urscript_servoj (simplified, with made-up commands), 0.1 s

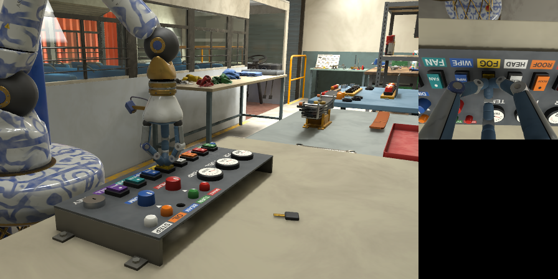R joints -31 11 -7 127 2 42 -39, 376 137 73, 1 -1 -100, 48 88 0, 0, tips 0 -7 143, 6 4 143, -6 4 143. Torso joints 496. Base. Camera 846 -513 322, -46 85 -24, 88 48 1
servoj([-0.5328, 0.1989, -0.1282, 2.2084, 0.0264, 0.7342, -0.6799])
rq_move(255)
set_thumb([0.000, -0.007, 0.143])
set_index([0.006, 0.004, 0.143])
set_middle([-0.006, 0.004, 0.143])
set_torso([0.496])
set_base([0.000, 0.000, 0.0000])

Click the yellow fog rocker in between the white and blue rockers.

servoj([-0.5324, 0.2251, -0.1245, 2.2141, 0.0345, 0.7057, -0.6835])
set_thumb([0.000, -0.003, 0.142])
set_index([0.000, 0.000, 0.140])
set_middle([0.000, 0.000, 0.140])
set_torso([0.494])
